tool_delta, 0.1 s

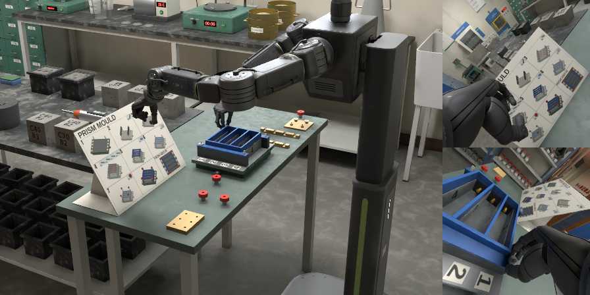R 6 917 2253, -4 100 2, -69 -1 -73, 13, tips 13 25 104, 20 49 106, 5 52 105, -8 34 48, -18 34 43. L -240 735 1827, 0 100 1, 72 0 -69, 11, tips 14 -23 91, 14 -56 92, 6 -37 62, -8 -34 56, -18 -33 50. Base. Camera 1815, 0 41 91, 100 1 0

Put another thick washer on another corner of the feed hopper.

R500500501500500500503t500498500i500501500m500502500r500500501l500500500 L500500500500500500501t500500500i500500500m500500500r500500500l500500500 B500500500
